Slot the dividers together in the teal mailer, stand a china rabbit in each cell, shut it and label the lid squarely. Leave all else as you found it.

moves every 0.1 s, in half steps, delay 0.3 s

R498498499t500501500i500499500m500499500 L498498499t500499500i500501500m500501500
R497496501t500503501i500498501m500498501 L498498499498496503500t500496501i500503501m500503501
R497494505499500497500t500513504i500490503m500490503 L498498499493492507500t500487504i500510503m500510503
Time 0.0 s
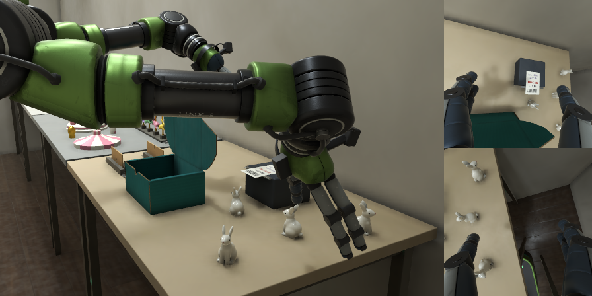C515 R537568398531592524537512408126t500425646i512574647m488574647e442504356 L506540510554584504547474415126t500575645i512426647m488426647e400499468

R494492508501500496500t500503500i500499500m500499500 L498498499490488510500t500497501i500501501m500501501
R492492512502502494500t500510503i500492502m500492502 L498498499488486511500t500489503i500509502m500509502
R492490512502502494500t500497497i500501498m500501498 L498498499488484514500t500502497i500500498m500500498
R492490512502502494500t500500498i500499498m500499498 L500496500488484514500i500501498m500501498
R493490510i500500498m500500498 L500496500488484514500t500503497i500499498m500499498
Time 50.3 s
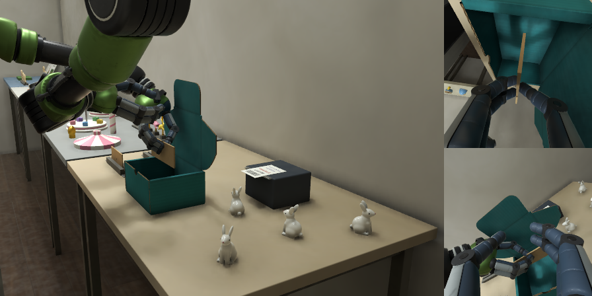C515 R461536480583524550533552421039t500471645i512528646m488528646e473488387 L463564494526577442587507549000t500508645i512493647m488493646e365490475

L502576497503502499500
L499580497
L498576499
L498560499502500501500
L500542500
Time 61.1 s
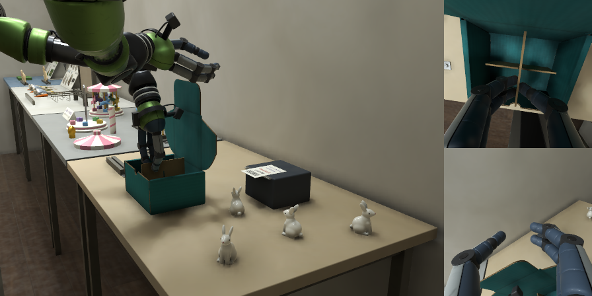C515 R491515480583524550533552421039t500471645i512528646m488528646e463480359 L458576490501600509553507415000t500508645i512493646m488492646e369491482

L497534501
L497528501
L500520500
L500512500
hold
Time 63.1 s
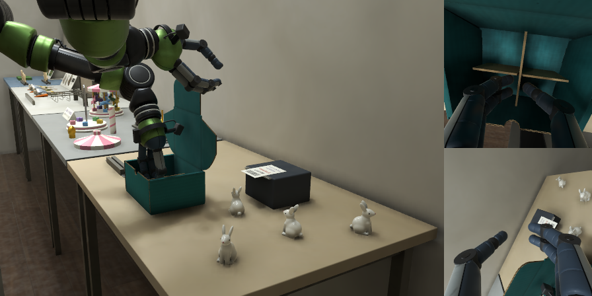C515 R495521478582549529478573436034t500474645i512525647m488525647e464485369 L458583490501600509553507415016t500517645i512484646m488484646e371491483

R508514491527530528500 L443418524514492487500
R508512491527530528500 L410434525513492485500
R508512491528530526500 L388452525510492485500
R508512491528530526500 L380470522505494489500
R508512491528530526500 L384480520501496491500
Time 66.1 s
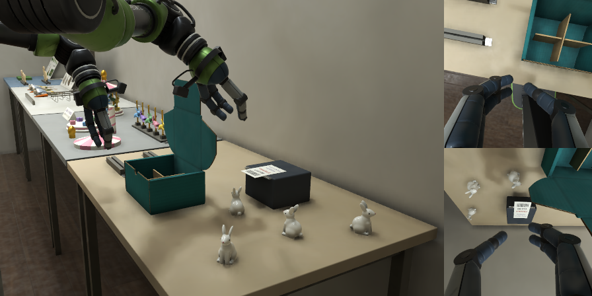C515 R505539468545582536437501577035t500473645i512525647m488526647e450488378 L428562498512598516558506419017t500518645i512484647m488484646e341480461

R506516492525532520500
R505518493526534523500
R505520493526536523500
R505520493525536524500
R505520493523536523500
R503520495523536523500
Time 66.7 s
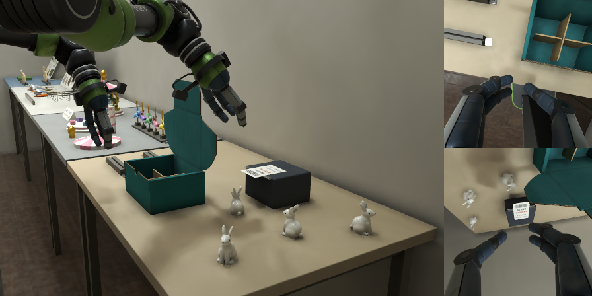C515 R505542467542582539451484586035t500473645i512525647m488526647e448488378 L428562498512598516558506419017t500518645i512484647m488484646e341480461

R503522495523536523500
R503522495522536525500
R503522495521536526500
R505522496521536526500
R504524498521538526500
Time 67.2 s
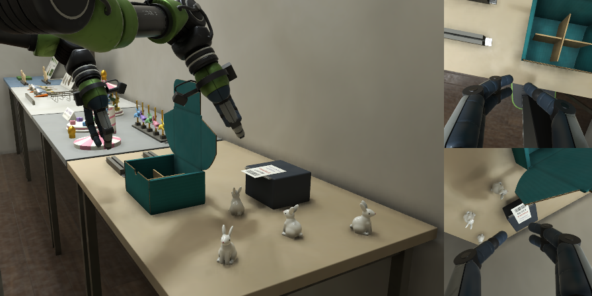C515 R506547466539581543479462590035t500473645i512525647m488526647e445488380 L428562498512598516558506419017t500518645i512484647m488484646e341480461

R504524498518538527500
R502524497518538527500
R502524497517536529500
R501526498517536529500
R503526499516536530500
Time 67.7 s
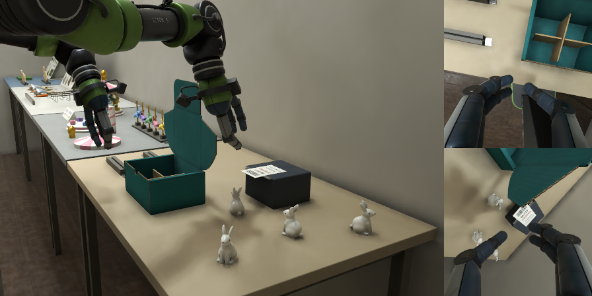C515 R507552466536582545512449585035t500473645i512525647m488526647e443489384 L428562498512598516558506419017t500518645i512484647m488484646e341480461

R502526501516536530500
R503526499514536529500
R502526501513536531500
R500528500512534532500
R502528501511534534500
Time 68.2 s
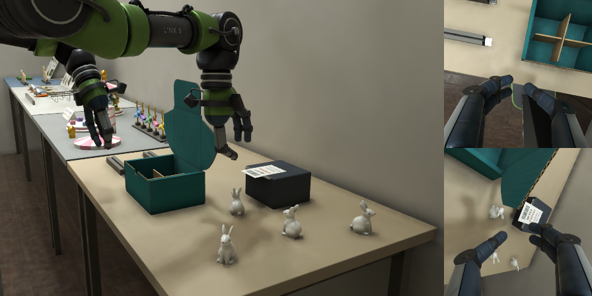C515 R507557466530584546544445571035t500473645i512525647m488526647e442490389 L428562498512598516558506419017t500518645i512484646m488484646e341480461

R502528501511534534500
R501528503511534534500
R501528503509532536500
R501528503509532536500
R501528503507532536500
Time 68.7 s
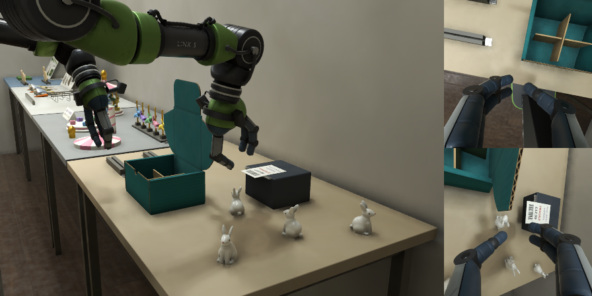C515 R507563466522586546572454552035t500473645i512525647m488526647e445491394 L428562498512598516558506419017t500518645i512484646m488484646e341480461

R501528506507532536500
R501528506506530538500
R501528506504530539500
R501528506504528539500
R499526504504526537500
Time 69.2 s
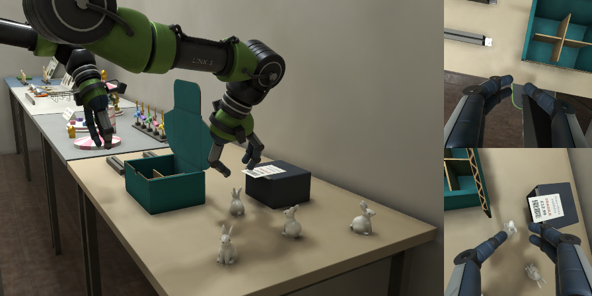C515 R507569467510587547591473531035t500473645i512525647m488526647e450491400 L428562498512598516558506419017t500518645i512484647m488484646e341480461

R501522503503522531500
R501512503504514519500
R500506500
R500500500501502503500
R498500499
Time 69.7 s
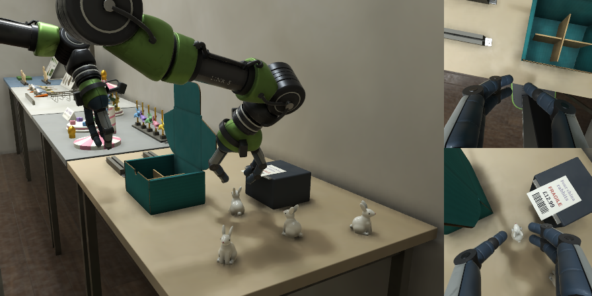C515 R507575468496587549599498512035t500473645i512525647m488526647e458492405 L428562498512598516558506419017t500518645i512484647m488484646e341480461

hold
hold
R498512503500502500500
R495526507500504500500
R496538509
R496542509t500504500i500496500m500495500
